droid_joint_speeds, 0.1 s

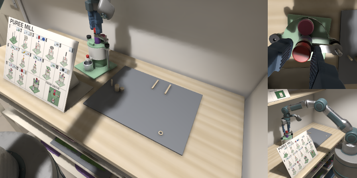R joints -20 45 64 0 69 -144, 679 232 216, 1 1 -100, -29 -96 -1, 35. Torso joints 234. Base. Camera 113 -322 546, 64 36 -68, 54 -84 6

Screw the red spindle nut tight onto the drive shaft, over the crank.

[-0.03, 0.04, -0.08, -0.08, 0.06, -0.88, 0.61, 0.000, 0.000, 0.000, 0.00]
